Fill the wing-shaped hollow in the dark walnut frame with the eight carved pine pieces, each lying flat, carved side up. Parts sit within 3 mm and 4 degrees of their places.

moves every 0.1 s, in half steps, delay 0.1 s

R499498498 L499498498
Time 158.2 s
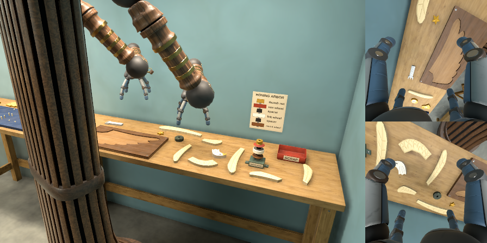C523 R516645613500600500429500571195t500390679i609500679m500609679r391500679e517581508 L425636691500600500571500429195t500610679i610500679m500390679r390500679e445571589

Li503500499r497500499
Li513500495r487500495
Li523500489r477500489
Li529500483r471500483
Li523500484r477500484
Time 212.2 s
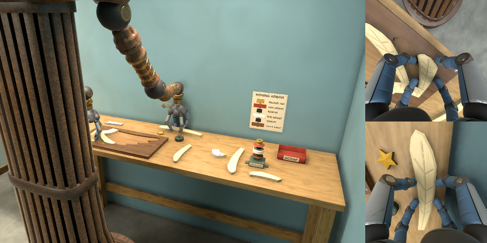C523 R493694690500600500593500536067t500454678i545500678m501541678r458499678e467600591 L357691649499600499452499412076t500548679i548500679m500453679r452500679e302618561

R487438491500482500500e508508481 L473454530499512498500m500499500
R476446486500466500500 L456458547500518500500
R464464480500450500500 L439474566500524500500
R456484474500440500500 L428488579500528500500
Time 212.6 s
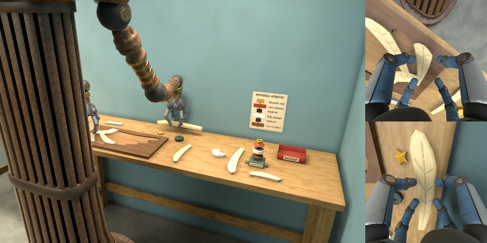C523 R491683688500600501588500548067t500454678i545500678m501541678r458499678e467602586 L352683655500600499444499417077t500549679i548500679m500451679r452500679e304618563

R453496471500434500500 L423496584500530500500
R453498469501432502500 L423500586502532501500
R453498469501432502500 L423502584502532501500
R451498469501432502500m498496498r503502499 L423504584502532501500
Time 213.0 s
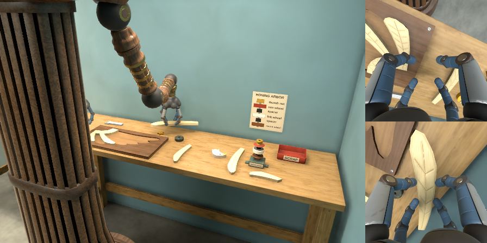C523 R481681683499600501555499584067t500454678i545500678m501541678r458499678e464607578 L336682674501600499427500432078t500549679i548500679m500451679r452500679e312620573

R453498471500432500500 L422508582502530501500
R454498473502432499500 L428512579502530501500
R454500473502432501500 L439512568503526503500
R454500475501430502500 L452510552503518503500
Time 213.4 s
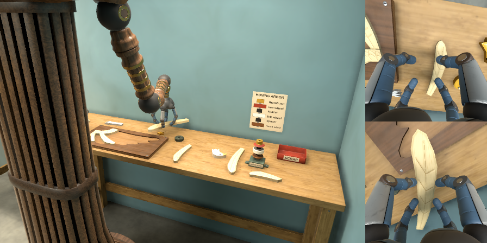C523 R470681677498600502506498600065t500454678i544501678m500539677r457497678e461611571 L319684692502600499413501451078t500549679i548500679m500451679r452500679e325620589

R455498477502430499500t500505498m500499500r505506499 L469506531503510503500
R457498476502430499500e497506482 L485502514503506503500
R454498475502430501500 L495500503
R456498474502432501500
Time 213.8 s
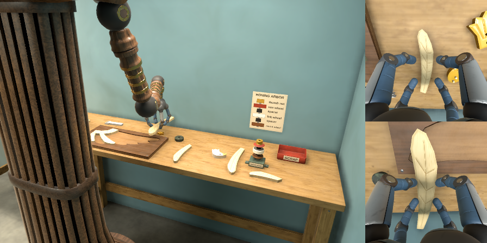C523 R459681671497600502449497586064t500456677i545501678m502540677r458499678e458614564 L312686700501600500408500461078t500549679i548500679m500451679r452500679e330619598

R456500474502432499500
R457498476504432499500t500503499m497497499r503503499
R455498477502432501500 L502498499
R455498477502432501500
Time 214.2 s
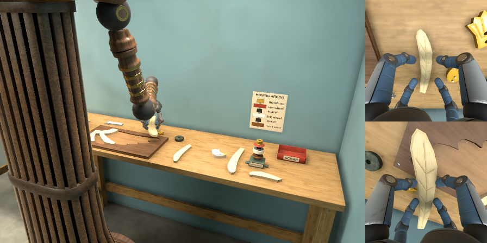C523 R450681667496600503416495554064t500456677i545501678m502540677r458499678e455616560 L311686700500600500408500460078t500549679i548500679m500451679r452500679e330619597

R457498476504432499500
R456500474504432499500
R457498476504432499500
R457500476504436501500
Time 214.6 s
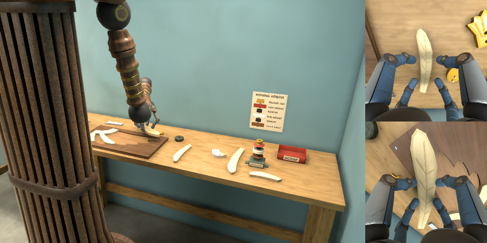C523 R440681662495600503400495505064t500455677i545501678m501540677r458499678e451618556 L312686700500600500408500460078t500549679i548500679m500451679r452500679e330619597

R464504480504446501500
R473510484502458499500
R484520488502474499500
R496526493502490499500
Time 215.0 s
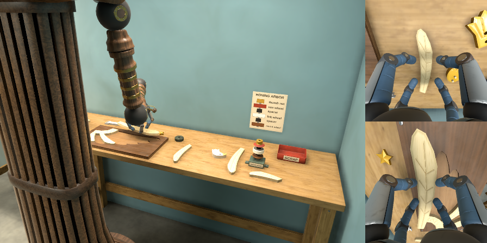C523 R432683658494600503407495463064t500455677i545501678m501540677r458499678e447619552 L312686700500600500408500460078t500549679i548500679m500451679r452500679e330619597

R499520496500498500500e509500502
R499510498e512498505
Re507498504
hold
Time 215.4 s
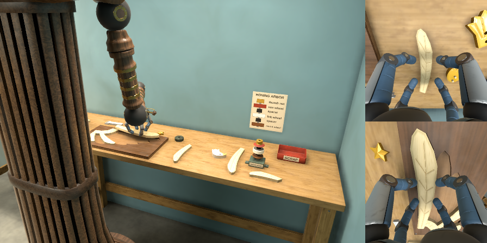C523 R431687658494600503409496459065t500455677i545501678m501540677r458499678e447619552 L312686700500600500408500460078t500549679i548500679m500451679r452500679e330619597

hold
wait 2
R503500495500498500500 L501498496
hold
hold
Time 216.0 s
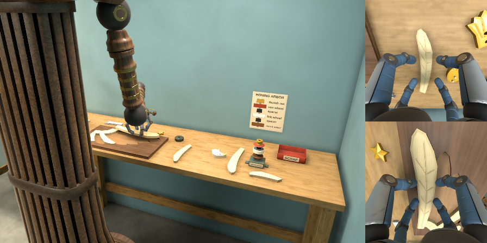C523 R432688657494600503409496458065t500455677i545501678m501540677r458499678e447619551 L312686700500600500408500460078t500549679i548500679m500451679r452500679e330619597

R501498498i492495498m496497500r503504499 L501496498
hold
L501500498
R501498498501500502500 L501512498
R501498496499498504500 L501524498
R499498496497498505500 L501534498
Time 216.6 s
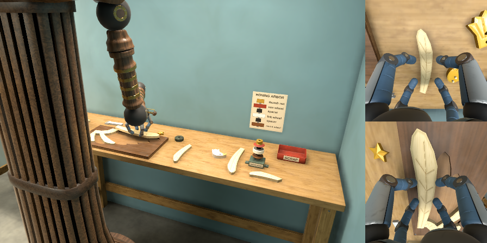C523 R432688657494600503409495458064t500455677i545501679m501540678r458499678e447619551 L312687700500600500408500460078t500549679i548500679m500451679r452500679e330619597

R499498496497498505500 L503538497
R501502496 L503534497
R501506496 L501524498t500497500i497500500m500503500r503500500
R499508496 L499510496t500491500i492500500m500508500r509500500
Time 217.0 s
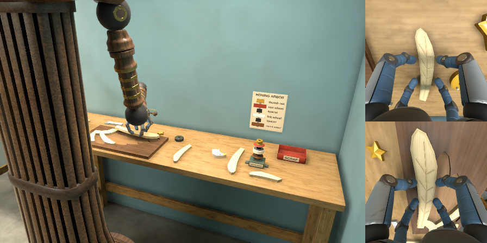C523 R431688657491600501410492457064t500455677i545501679m501540678r458499678e448619552 L312696700500600500408500460077t500549679i548500679m500451679r452500679e330619597

R499510498 L501502496t500488500i488500500m500512500r513500500
R501510498 L501498498t500487500i488500500m500512500r513500500
R501506498 Lt500498500i499500500r504500500
R503502497 Lt500498498i495502497m500502498r503499498
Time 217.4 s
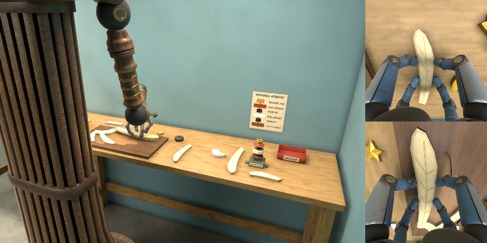C523 R431691657491600501410492457065t500455677i545501679m501540678r458499678e448619552 L312697700500600500408500460057t500538680i540498680m500461680r463501680e330619597

R505500497 Lt500495496i491503495m499505496r506498496
R507500494 Li491503496m499504497
R507500494 Lt500495498r505498497
R503500497499500498500 Li493504497r504498498
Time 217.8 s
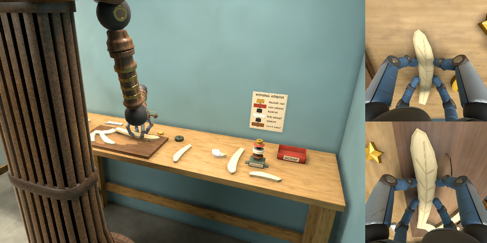C523 R432691657491600501410492457065t500455677i545501679m501540678r458499678e448619552 L312697700500600500408500460056t500538678i540498678m501462678r463501678e330619597

R501502498499500496500 Li493504498
R499502498499500496500 Li493505498
R499502498499500496500
R499502498499500496500
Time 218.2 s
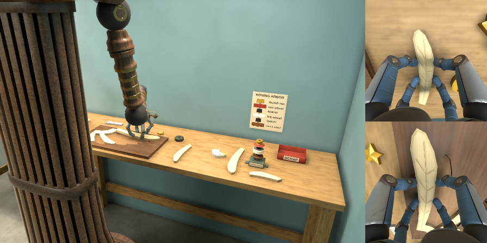C523 R432692657493600500410493457065t500455677i545501679m501540678r458499678e448619552 L312697700500600500408500460056t500538678i540498678m501462678r463501678e330619597

R499504498499500496500t500503500m498497498r504504499
R499504498499500496500
R499502498499502498500t500502500i494496498m498497499r503503499 Li492505497m498504498
Rt500501499i498499499m499499500r501501499
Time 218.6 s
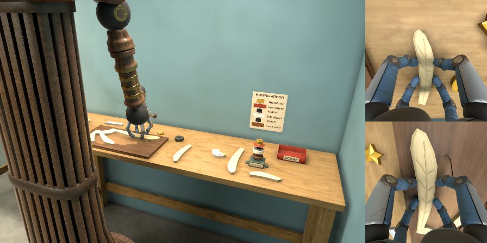C523 R432693657496600499410496457065t500455678i545501679m501540677r458499678e449618554 L312697700500600500408500460057t500538678i540499678m501462678r463501678e330619597

R501498498500500500500t500500499i501500500m500501501r499500500
Rt500499499i501500500m500502500r498500500
Rt500498500i502499500m500502500r498500500
Rt500497500i502499500m499503500r497500500
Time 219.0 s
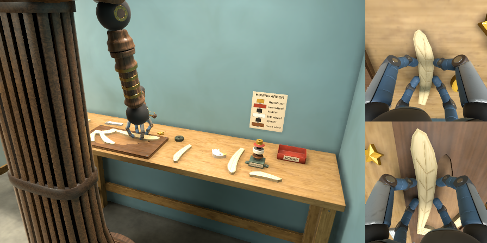C523 R432693657496600499409496458067t500454678i547502679m501541678r457499678e449618554 L312697700500600500408500460057t500538678i540499678m501462677r463501678e330619597

Rt500494501i505499500m499507501r493500501 Li492506497m497504499r504497499
Rt500494501i505499500m499509501r493501501
Rt500497501m500508501
Rr497501500
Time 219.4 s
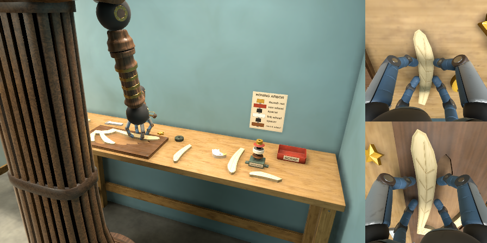C523 R432693657496600499409496458080t500448678i552500679m500548678r450499679e449618554 L312697700500600500408500460057t500538678i540499678m501462678r463501678e330619597

hold
hold
R501494498 L501492498
R503484497 L501482498
R513466495500504500500 L503462495500498500500
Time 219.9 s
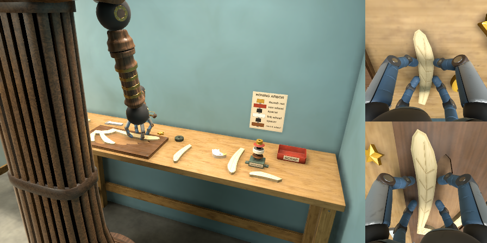C523 R432692657496600499409496458084t500448679i553500679m500551679r448500679e449618554 L312696700500600500408500460057t500538678i540499678m501462678r463501678e330619597

R529450490500506500500 L510446491500496500500
R556444483500512500500 L530440480500488500500
R585452476499520498500 L552446468500480500500
R608470472498524499500 L577464453501470502500
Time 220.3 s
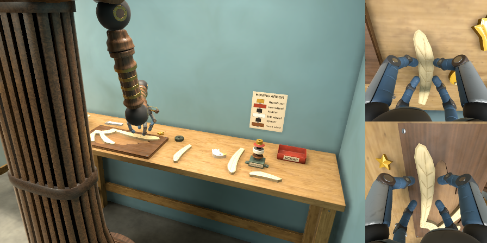C523 R439683655496600499407496463084t500448679i553500679m500551679r448500679e448619551 L315686698500600500410500456057t500538678i540499678m501462678r463501678e329620594

R620488469498526499500 L596482442501462502500
R624496468499528498500 L608494437500458500500
R622500468499528498500 L611500436502458499500
R622500468499528496500 L611500434502458499500
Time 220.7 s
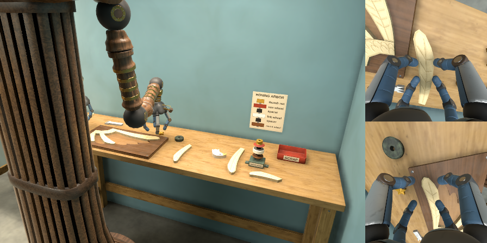C523 R464679649497600500402497482084t500448679i553500679m500551679r448500679e448620547 L334681687498600501425499434057t500538678i540499678m501462678r463501678e322621583

R622500468499528496500 L611500434502456499500e477500481
R622500468499528498500 L611500434500456500500
R622498468499528498500e548492502 L611500434501456498500
R622498468499528496500e552490503 L609500434501456498500m497503499r504496498
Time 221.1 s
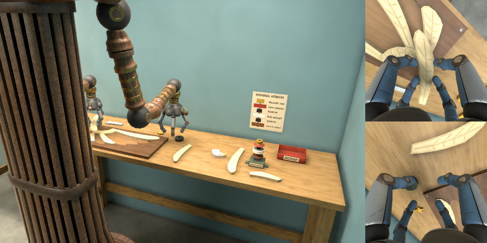C523 R494679642497600500400497506084t500448679i553500679m500551679r448500679e455619547 L361681672496600502454500411057t500538678i540499678m501462678r463501678e316621577

R618498469499528496500e553488505 L609500436502458499500
R599498474501524498500 L611500436502458499500
R579498479501518498500 L609500434502458499500
R548498487499510498500 L605500435502458499500
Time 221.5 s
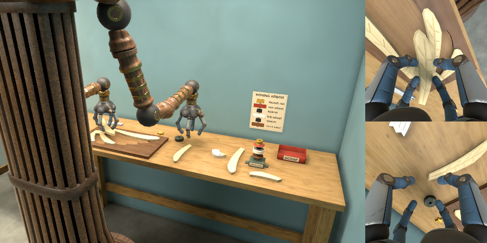C523 R516679637499600500403499523084t500448679i553500679m500551679r448500679e463617547 L383681660495600503481502402057t500538678i540499678m501462678r463500678e319621578

R523498492499506498500 L600500439501460498500
L584504449501466498500
R498496499 L562512461501474498500
L537522476501484498500
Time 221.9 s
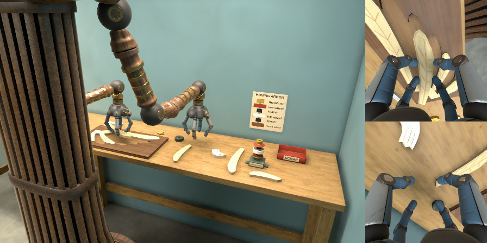C523 R523680635499600500404499529084t500448679i553500679m500551679r448500679e466616547 L404682647494600504510504401057t500538678i540499678m501462678r463500678e327621580

L516526490499492498500
L503520497
L498510499
L496504499
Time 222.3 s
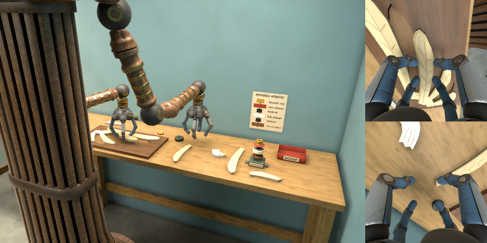C523 R523679635499600500404499529084t500448679i553500679m500551679r448500679e466616547 L410687644494600503519504402057t500538678i540499678m501462678r463500678e329621581

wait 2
L498498499
hold
R496498501 L496500499m496504499r503497499
R494498502
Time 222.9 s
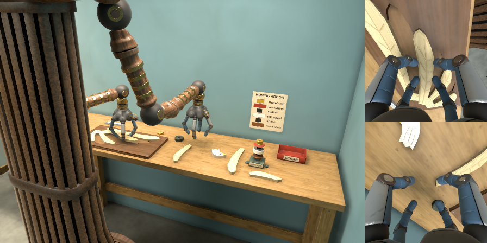C523 R523679635499600500404499529084t500448679i553500679m500551679r448500679e466616547 L410688644494600503518504402057t500538678i540499678m501462678r463500678e329621581

L496498501
hold
hold
hold
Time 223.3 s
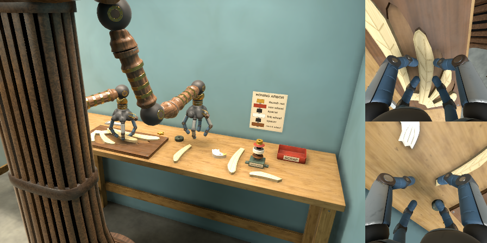C523 R523679635499600500404499529084t500448679i553500679m500551679r448500679e466616548 L410688644494600503518504402057t500538678i540499678m500462678r463500678e329621581

L498502501
L498508501502500501500
L498510501
L500510500
L498510499
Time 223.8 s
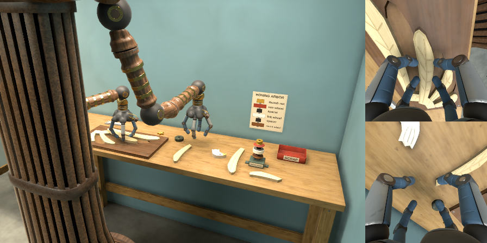C523 R523680635499600500404499529084t500448679i553500679m500551679r448500679e466616548 L410689644494600504518505402057t500538678i540499678m500462678r463500678e329621581

L498508499
L499502498
L503500495
L503500495
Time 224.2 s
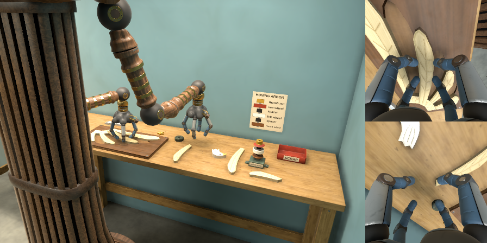C523 R523680635499600500404499529084t500448679i553500679m500551679r448500679e466616548 L410691644494600504518505402057t500538678i540499678m500462678r463500678e329621581

L503500495
L499500498499500496500
L498502499497500495500
L496502499497500495500
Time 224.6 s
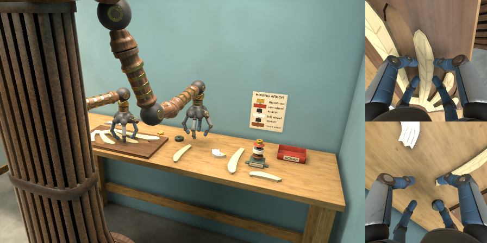C523 R523680635499600500404499529084t500448679i553500679m500551679r448500679e466616548 L411692644494600504518505402057t500538678i540499678m500462678r463500678e329621581

L496502501497500495500
L496502501497500495500
L496502499497500495500
L496502499
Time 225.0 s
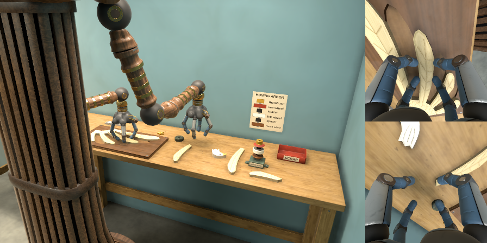C523 R523679635499600500404499529084t500448679i553500679m500551679r448500679e466616548 L411693644498600501518501402057t500538678i540499678m500462678r463500678e328621580

L496502501499500498500t500496498i494504498m497503499
Lt500499500i498501500m499501500r501499500
Lt500501500i501500500m500499500r499500500
Lt500502500m500499500r498500500
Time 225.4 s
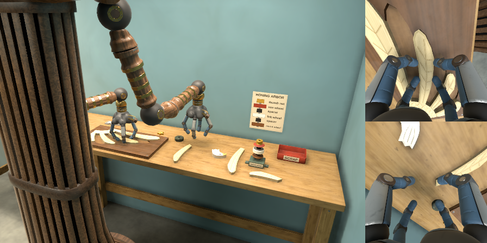C523 R523679635499600500404499529084t500448679i553500679m500551679r448500679e466616548 L411693644500600500518500402057t500539678i540498678m500462678r463501678e328621580

Lt500502500i502501500m499498500r498500500
Lt500502500i502501500m499497500r497500500
Lt500504500i504501500m500496500r496500500
Lm500497500
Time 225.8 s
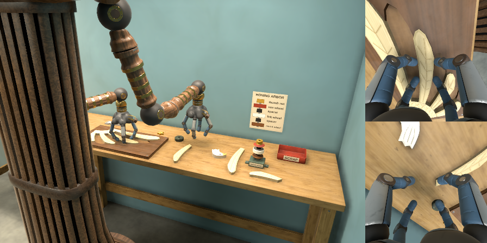C523 R523680635499600500404499529084t500448679i553500679m500551679r448500679e466616548 L411693644500600500518500402063t500542679i543499679m500459678r460501678e328621580

Lm500497500r496499500
Lt500501500
Lt500501500i500501500m500498500r497499500
Li500501500
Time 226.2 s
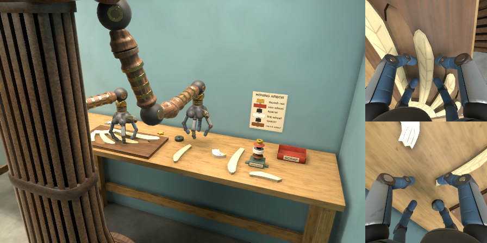C523 R523680635499600500404499529084t500448679i553500679m500551679r448500679e466616548 L411693644500600500518500402069t500545679i545499679m500456678r456500678e328621580

hold
hold
R500492494500504500500t500505500i495500500m500496500r505500500 L498492499
R507486488500510500500 L499484498
R523470471500522500500i495500500 L509466494500506500500
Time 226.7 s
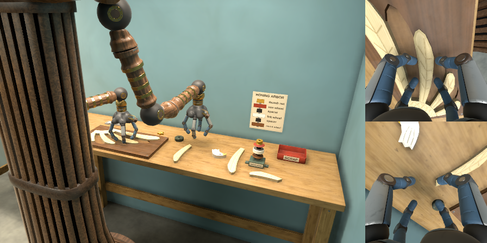C523 R524678634499600500405499532077t500452679i549500679m500549679r451500679e466616547 L411692644500600500518500402071t500546679i545500679m500455678r454500678e328621580

R541454452500536500500t500503499i495500499m500495499r505500499 L521452486500512500500
R559440435500552500500t500501500i499500500m500499500r501500500 L549452473500522500500
R569434424500562500500t500500501 L576464459500534500500
R574430419500568500500t500499501 L597480450500544500500
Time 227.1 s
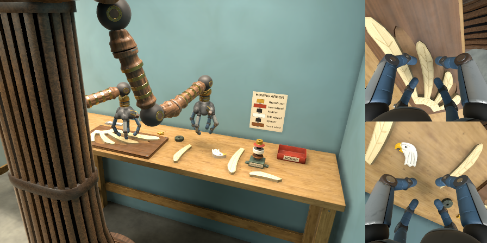C523 R536666621500600501423499564073t500454679i546500679m500546678r454500679e467616545 L421682639500600500502500400071t500546679i545500679m500455678r454500678e333621582

R576430418498568501500r499500500 L607492443500550500500
R576436418498568501500 L611498442500552500500
R576444418498568501500 L611498442499552498500
R573462417498568501500 L611500442499552498500e587478510
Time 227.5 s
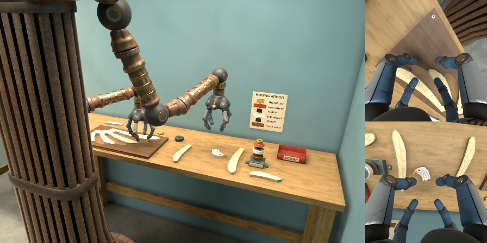C523 R551654606500600501459499591074t500453679i547500679m500547679r453500679e472615543 L443682628499600500468500405071t500546679i545500679m500455678r454500678e345619585

R573478417498566501500 L611504442499552498500
R574492419498566501500e540486486 L612506440499552498500
R576496418498568499500 L611506442499552498500
R573498417498568499500 L611506442499552498500
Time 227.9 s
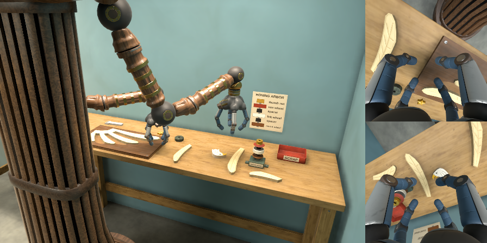C523 R570651585499600500516500599074t500453679i547500679m500547679r453500679e481611540 L471683613499600500430500429071t500546679i545500679m500455678r454500678e370611588

R574502419499566498500 L607506443499550498500
R574516419499566498500 L591506452499542496500
R572530419499566498500 L573504462499534496500
R568548420499566498500 L545502476499522496500
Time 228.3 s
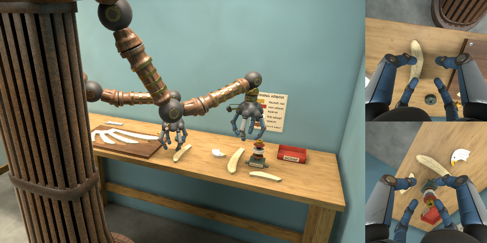C523 R585654570499600500558500582074t500453679i547500679m500547679r453500679e487609539 L490685603499600501412499453071t500546679i545500679m500455678r454500678e386602589

R565560425499562498500 L520498489499510498500
R552566439499550498500 L503500497499504498500
R538568455499536496500
R518570475499520496500
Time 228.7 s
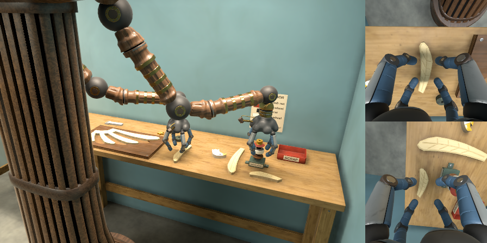C523 R599667555499600501586501550074t500453679i547500679m500547679r453500679e495604537 L496686601500600500408500460071t500546679i545500679m500455678r454500678e393597589

R504568491
R499560498 L496498499
R498550501
R496532501499500498500
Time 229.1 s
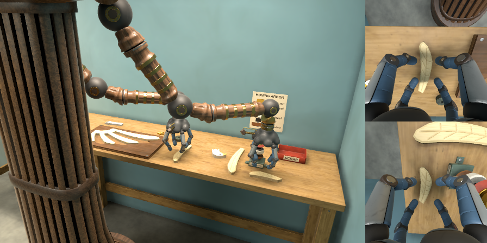C523 R601683553500600500589500545074t500453679i547500679m500547679r453500679e497603537 L495685601500600500408500460071t500546679i545500679m500455678r454500678e392597589

R496514499
R496504499
hold
hold
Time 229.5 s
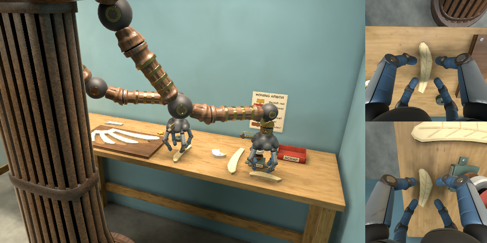C523 R601686553500600500589500545074t500453679i547500679m500547679r453500679e497603537 L495686601500600500408500460071t500546679i545500679m500455678r454500678e392597589

R498496499
R498498499 L498500499
R497510497 L498510499
R495522495 L497524497
R495532495 L499534496
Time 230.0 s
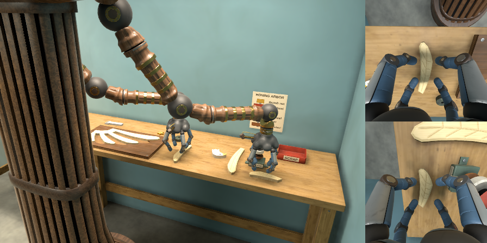C523 R600687553500600500589500545074t500453679i547500679m500547679r453500679e497603537 L495687601500600500408500460071t500546679i545500679m500455678r454500678e393597589

R497538497 L499538496
R498534499 L498532499
R496522499 L496524499
R495510497 L498510499
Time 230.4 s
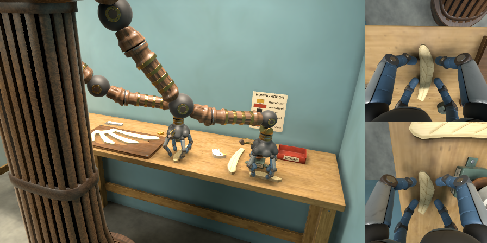C523 R600695552500600500589500545074t500453679i547500679m500547679r453500679e499602538 L496695601500600500408500460071t500546679i545500679m500455678r454500678e395595589

hold
hold
Rt500504499i497500500m500498500r502500500 L496498499t500498500i498500500m500502500r501500500
Rt500509499i492500500m500492500r508500500 Lt500492500i492500500m500507500r507500500
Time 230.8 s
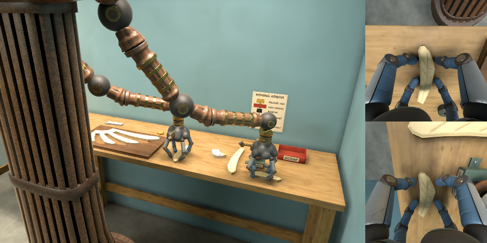C523 R600697552500600500589500545074t500453679i547500679m500547679r453500679e499602538 L496696601500600500408500460071t500546679i545500679m500455678r454500678e396594589

Rt500512500i488500500m500489500r512500500 Lt500489500i489500500m500511500r511500500
Rt500511500i488500500m500489500r512500500 Lt500489500i488500500m500511500r511500500
Rt500510500i489500500m500488500r512500500 Lt500489500i489500500m500511500r511500500
Rt500500499i497500498m499497498r503501498 Lt500499499i497501499m499502499r502500499
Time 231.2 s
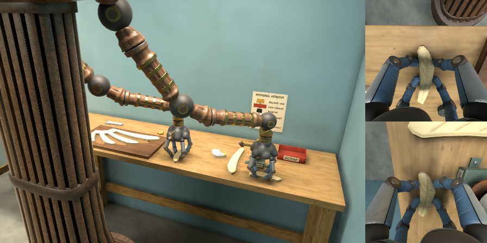C523 R600697552500600500589500545055t500464679i538500679m501539679r462499679e499602538 L496697601500600500408500460054t500537679i537499679m501463679r462500679e396594589

Rt500503497i493499495m499492495r506502496 Lt500497497i493503496m498506496r506499496
Rr505503496 Lt500496496
Rt500503498 Lm497505497r506498497
Ri494498498r505504498 Lt500496498
